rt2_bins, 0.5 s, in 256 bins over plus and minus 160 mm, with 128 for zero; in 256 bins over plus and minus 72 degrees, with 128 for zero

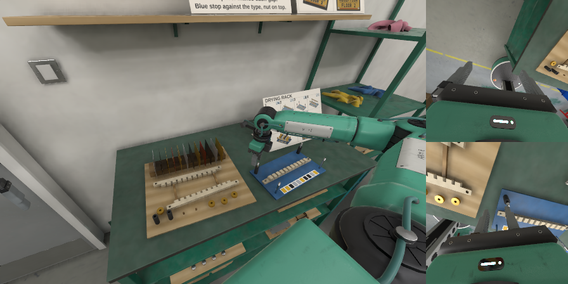R 465 -478 122, 0 0 -100, 36 -93 0, 36. L 553 287 264, 0 0 -100, 0 -100 0, 110. Base. Head -32 38. Camera 128 -46 629, 67 -41 -62, -53 -85 0

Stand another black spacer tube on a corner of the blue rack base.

0 131 224 129 128 128 125 172 128 128 128 128 128 128 0 128 128 128 128 128
